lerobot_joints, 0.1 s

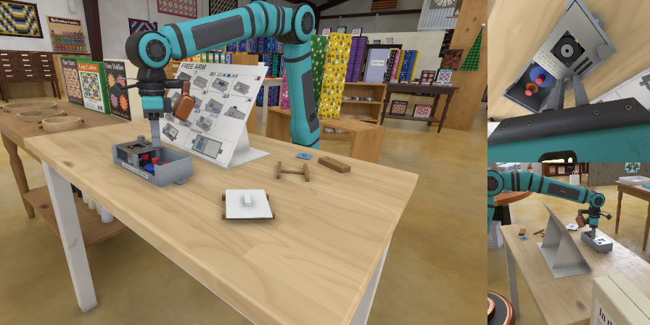R joints 14 14 92 0 73 -156, 769 -171 68, 0 0 -100, -61 -79 0, 18. Base. Camera 1200 398 277, -78 -52 -36, -56 82 4
{"j1.pos": 13.6, "j2.pos": 13.9, "j3.pos": 92.5, "j4.pos": 0.1, "j5.pos": 73.5, "j6.pos": -156.0, "grip.pos": 17, "forward.pos": 0.0, "left.pos": 0.0, "turn_left.pos": 0.0}

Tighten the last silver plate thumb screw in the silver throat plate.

{"j1.pos": 13.6, "j2.pos": 13.9, "j3.pos": 92.5, "j4.pos": 0.2, "j5.pos": 73.4, "j6.pos": -119.5, "grip.pos": 0, "forward.pos": -0.1, "left.pos": 0.0, "turn_left.pos": 0.0}
